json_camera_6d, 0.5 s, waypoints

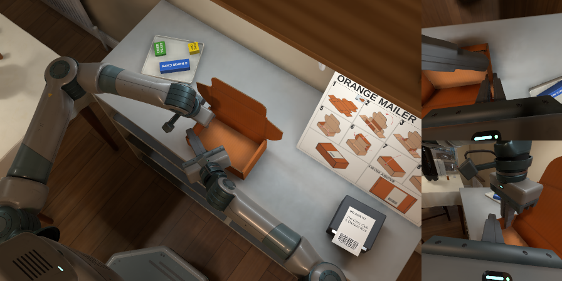R -62 -21 1290, -36 -63 69, 90 -42 9, 0. L -23 -65 1364, 22 18 96, -81 -51 28, 8. Base. Camera 1263, -9 -39 -92
{"right": {"position": [-0.062, -0.021, 1.290], "rotation": [-0.230, -0.654, -0.721, 0.905, -0.416, 0.089], "gripper": 0.000}, "left": {"position": [-0.023, -0.065, 1.364], "rotation": [-0.539, 0.841, -0.034, -0.812, -0.509, 0.284], "gripper": 0.008}, "base": [0.000, 0.000, 0.000]}

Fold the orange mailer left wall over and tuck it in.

{"right": {"position": [-0.063, -0.016, 1.316], "rotation": [-0.225, -0.648, -0.727, 0.909, -0.409, 0.083], "gripper": 0.000}, "left": {"position": [-0.021, -0.060, 1.374], "rotation": [-0.540, 0.841, -0.036, -0.814, -0.511, 0.275], "gripper": 0.006}, "base": [0.000, 0.000, 0.000]}
